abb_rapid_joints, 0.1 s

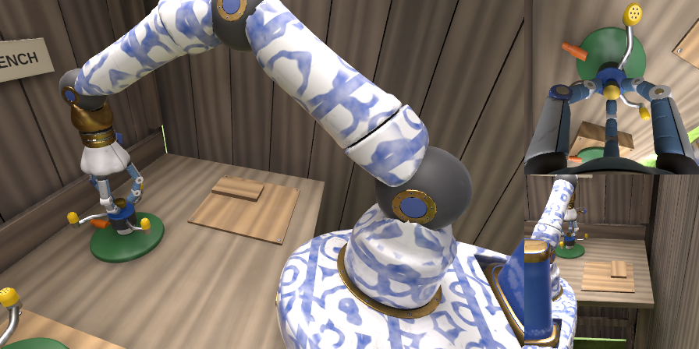R joints 19 50 22 73 -20 61 -168, 627 -59 113, 0 -1 -100, -99 11 0, 32, tips 0 -24 147, 21 12 146, -21 12 147. Torso joints 593. Base. Camera 189 354 506, 21 -83 -52, -97 -26 3
MoveAbsJ [18.5,50.1,22.2,73.0,-20.0,60.7,-167.6], vmax, fine, tool0;
g_MoveTo 32.5;
Set_thumb [0.0,-23.9,146.8];
Set_index [20.8,12.5,146.5];
Set_middle [-21.5,12.0,146.8];
Set_torso [593.5];
Set_base [0.0,0.0,0.0];

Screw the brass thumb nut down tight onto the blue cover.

MoveAbsJ [18.7,50.2,22.5,73.0,-20.2,60.7,-169.0], vmax, fine, tool0;
Set_thumb [0.0,-23.1,146.5];
Set_index [20.7,12.5,146.4];
Set_middle [-21.3,11.5,146.8];
Set_base [0.1,0.0,0.0];
